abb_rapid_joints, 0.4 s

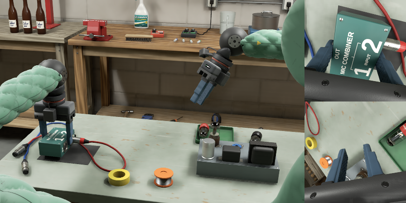R joints 113 67 -106 114 -67 63 30, 723 -302 155, 18 47 -86, 25 -87 -42, 29. L joints 89 28 -86 80 88 -92 6, 917 90 44, 1 -1 -100, -71 -70 0, 70. Torso joints 507. Camera -112 460 578, 76 -54 -36, -57 -82 1
T_ROB_R: MoveAbsJ [113.4,67.2,-106.2,113.7,-67.2,63.5,30.3], vmax, fine, tool0;
T_ROB_R: g_MoveTo 29.5;
T_ROB_L: MoveAbsJ [89.3,27.8,-86.2,79.5,88.3,-92.1,6.2], vmax, fine, tool0;
T_ROB_L: g_MoveTo 69.8;
Set_torso [506.8];

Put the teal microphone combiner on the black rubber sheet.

T_ROB_R: MoveAbsJ [113.8,67.1,-106.0,113.5,-66.8,64.0,30.4], vmax, fine, tool0;
T_ROB_L: MoveAbsJ [89.7,27.9,-87.1,79.6,88.8,-91.3,6.1], vmax, fine, tool0;
T_ROB_L: g_MoveTo 59.7;
Set_torso [500.4];
